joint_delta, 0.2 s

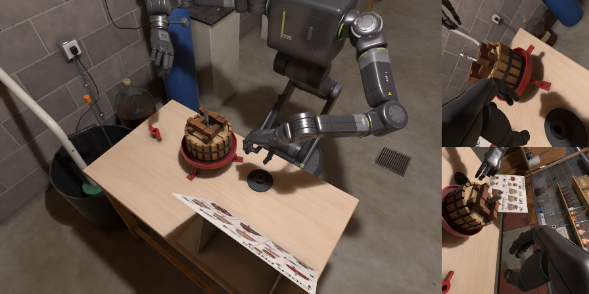R joints 87 69 -67 101 97 -54 -44, 546 -296 322, 49 -6 -87, 38 91 15, 28, tips 15 25 125, 23 68 125, 6 68 125, -10 40 66, -22 39 60. L joints 60 40 -54 91 87 -64 -60, 535 124 140, 31 -6 -95, 3 100 -6, 55, tips 15 -12 124, 24 -82 125, 6 -82 125, -10 -40 66, -21 -39 59. Torso joints 265. Base. Camera 1081 420 949, -48 -41 -78, -61 79 -3

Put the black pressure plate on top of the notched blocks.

R500500500500500500500499t500500500i500500500m500500500r500500500l500500500 L469500506440561475261500t500500500i500500500m500500500r500500499l500500499 B500500500
